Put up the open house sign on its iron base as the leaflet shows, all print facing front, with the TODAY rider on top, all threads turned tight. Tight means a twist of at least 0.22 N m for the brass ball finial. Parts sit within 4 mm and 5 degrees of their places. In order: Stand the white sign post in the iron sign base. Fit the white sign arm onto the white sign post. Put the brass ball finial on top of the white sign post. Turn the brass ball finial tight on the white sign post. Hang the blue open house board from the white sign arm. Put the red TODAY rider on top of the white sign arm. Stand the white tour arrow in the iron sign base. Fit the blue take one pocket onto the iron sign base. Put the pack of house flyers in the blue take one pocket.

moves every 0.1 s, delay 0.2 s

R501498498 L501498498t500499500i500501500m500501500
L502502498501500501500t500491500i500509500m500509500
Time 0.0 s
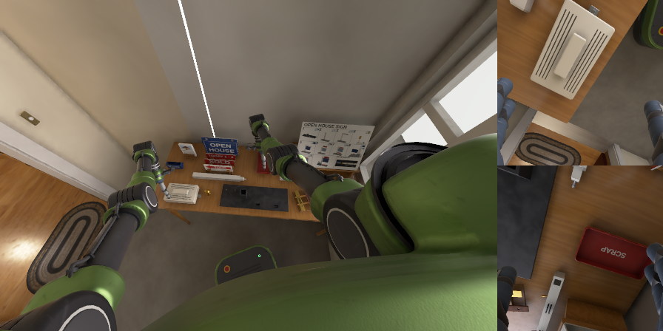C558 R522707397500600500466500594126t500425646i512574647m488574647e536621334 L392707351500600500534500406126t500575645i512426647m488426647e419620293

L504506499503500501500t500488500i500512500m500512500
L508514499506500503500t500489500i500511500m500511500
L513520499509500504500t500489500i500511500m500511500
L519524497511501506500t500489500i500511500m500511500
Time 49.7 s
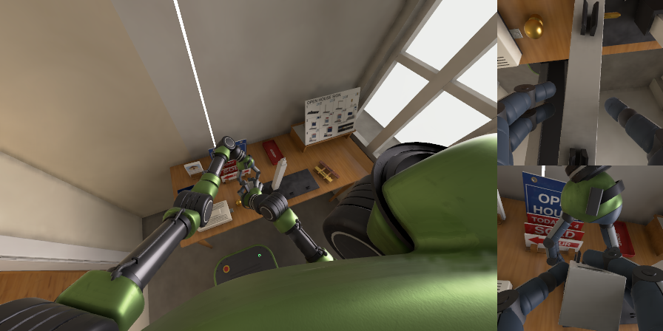C558 R505672336491557582587465534018t500482644i512511646m488523646e582644231 L507697350521585452597487519046t500532645i512469647m488469647e462628292

Lt500496500i500505500m500505500
Lt500496500i500505500m500505500
Lt500496500i500505500m500505500
Lt500496500i500505500m500505500
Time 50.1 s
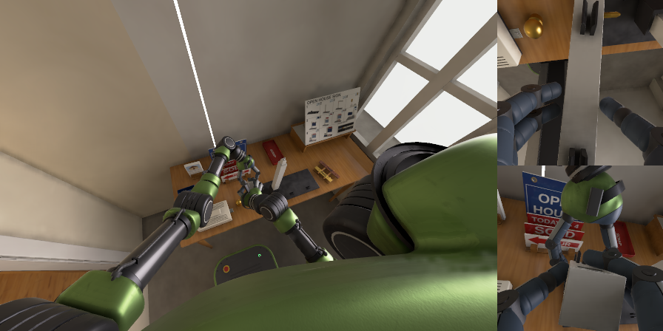C558 R505672336491557582587465534018t500482644i512511646m488523646e582644231 L507697350521585452597487519036t500527645i512475647m488475646e462628292

Lt500496500i500505500m500505500
Lt500499500i500501500m500501500
Lt500490497i500507498m500508498
Lt500480492i500515494m500515494
Lt500473488i500521492m500521492
hold
Li500521492m500521492
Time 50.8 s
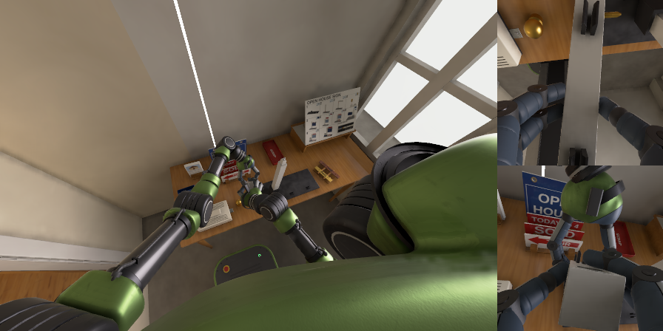C558 R505672336491557582587465534018t500482644i512511646m488523646e582644231 L507697350521585452597487519026t500522644i512479646m488479646e462628292

R500499499
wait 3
Rt500510497i500499500m500482494
Rt500501500i500499500m500499500
Rt500499500i500502500m500501500
Rt500498500i500503500m500503500
Rt500497500i500504500m500503500
Rt500492500i500513500m500508500
Rt500481500i500522501m500515500
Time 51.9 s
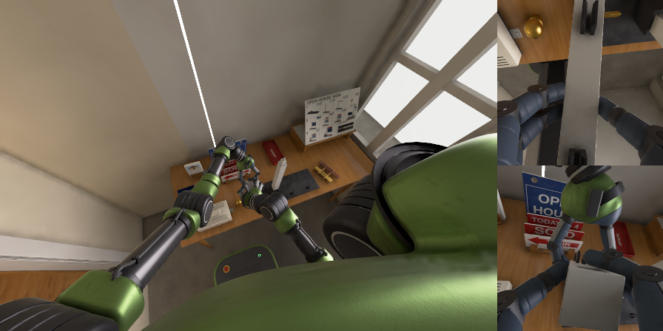C558 R505672336491557582587465534023t500479645i512513646m488526646e582644231 L507697350521585452597487519026t500522644i512479646m488479646e462628292

Ri500521501m500512500
Rt500489500m500506500
hold
Rm500499500
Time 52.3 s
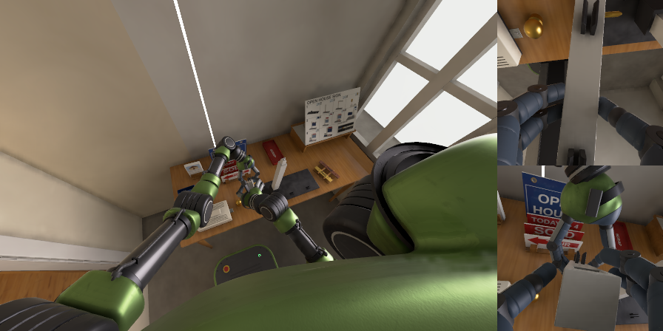C558 R505672336491557582587465534056t500463645i512534647m488538647e582644231 L507697350521585452597487519026t500522644i512479646m488479646e462628292

hold
R499499498i500501500
R499499496
R500498493
R501498489
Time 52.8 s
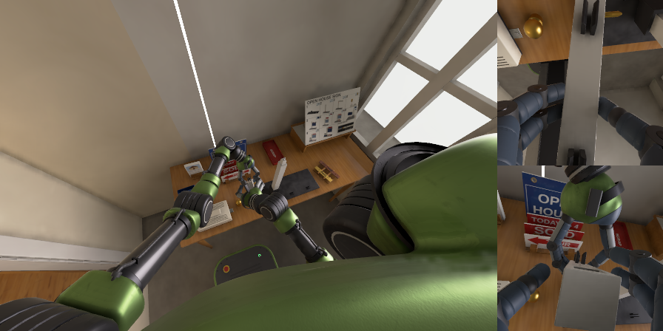C558 R505672336491557582587465534060t500461645i512537647m488538647e582644231 L507697350521585452597487519026t500522644i512479646m488479646e462628292

R501497484
R502496478
R502496473
R503495469
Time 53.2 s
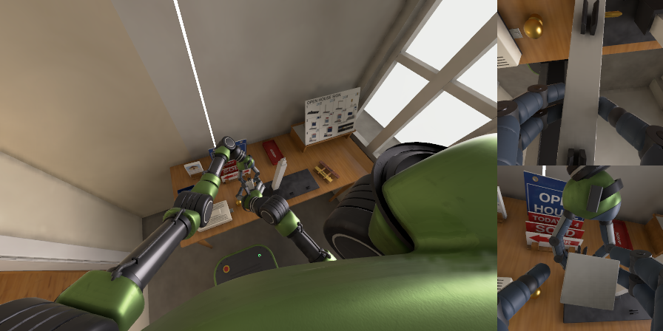C558 R506671331491557582587465534060t500461645i512538647m488538647e587642231 L507697350521585452597487519026t500522644i512479646m488479646e462628292

R503495468
R503495470
R502495475
R501497481
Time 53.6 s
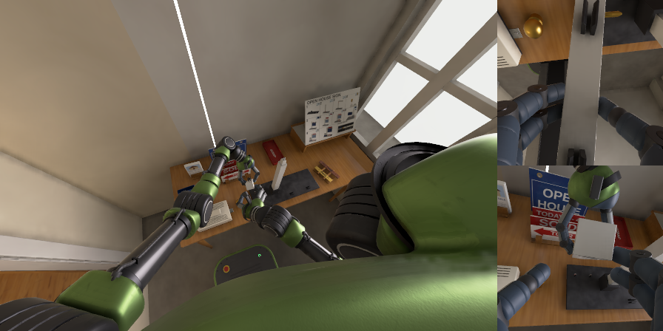C558 R507670321491557582587465534060t500461645i512538647m488538647e599637235 L507697350521585452597487519026t500522644i512479646m488479646e462628292

R500497487
hold
hold
hold
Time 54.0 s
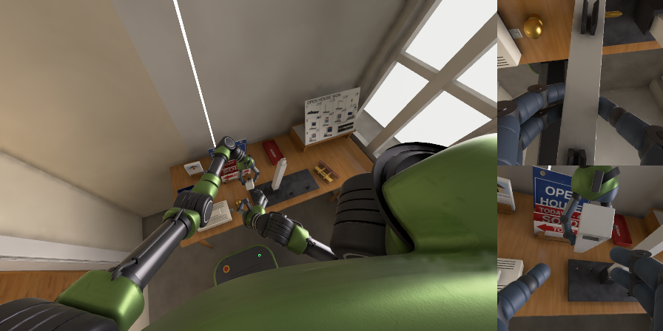C558 R507669316491557582587465534060t500461645i512538647m488538647e605635240 L507697350521585452597487519026t500522644i512479646m488479646e461628292

hold
R498504497499499499500t500508501i500492500m500492500 L500496500502501500500
R497510495498499499500t500512501i500488500m500488500 L502494502504502500500
R493520491497498498500t500512500i500488500m500488500 L504490505508505500500
R490529488496496497500t500512500i500488500m500488500 L506486507511507499500
